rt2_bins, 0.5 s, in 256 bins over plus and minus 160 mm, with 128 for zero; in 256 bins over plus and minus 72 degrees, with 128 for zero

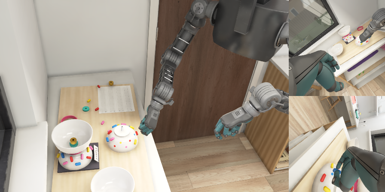R 595 -194 98, 29 -55 -78, 74 65 -19, 1, tips 18 34 106, 19 56 108, 6 44 70, -10 41 62. L 565 204 314, 0 0 -100, -77 64 0, 40, tips 15 -19 125, 23 -74 125, 6 -74 125, -10 -40 66. Base. Camera 1455 454 1183, -62 -46 -63, -62 78 4

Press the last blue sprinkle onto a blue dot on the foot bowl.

0 132 127 124 127 128 130 255 128 128 128 128 128 128 128 128 128 128 128 128 128 128 128 128 128 128 149 128 128 128 128 128 128 128 128 128 128 128 128 128 128 128
